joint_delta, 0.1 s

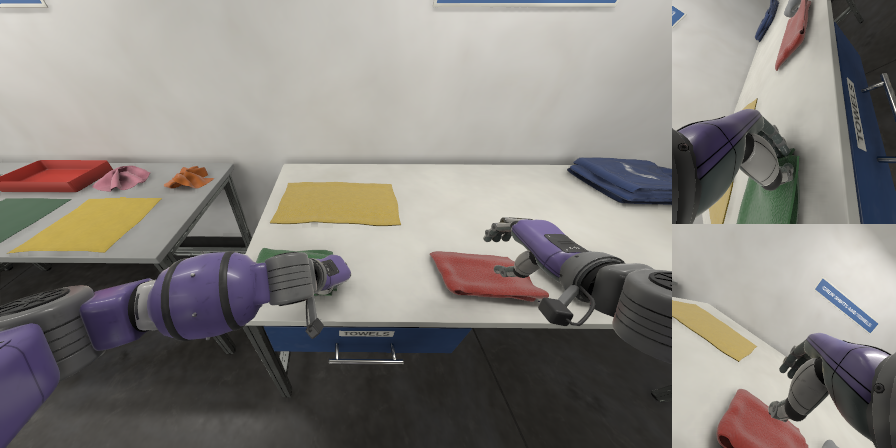R joints 42 98 -36 139 -1 -44 97, 478 -311 965, 50 0 -87, 87 0 50, 46, tips 15 17 124, 21 78 125, 4 77 125, -13 77 122. L joints 85 35 -81 114 25 -64 24, 501 20 818, 31 21 -93, -59 81 -2, 15, tips 15 -36 121, 21 -63 123, 4 -69 124, -13 -69 121. Torso joints 399. Base. Head 0 40. Camera 182 0 1288, 76 0 -65, 0 -100 0

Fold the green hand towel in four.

R500500500500500500500501t500500500i500499500m500500500r500499500 L499496500496499501500485t501493498i500505499m500505500r500504500 B500500500
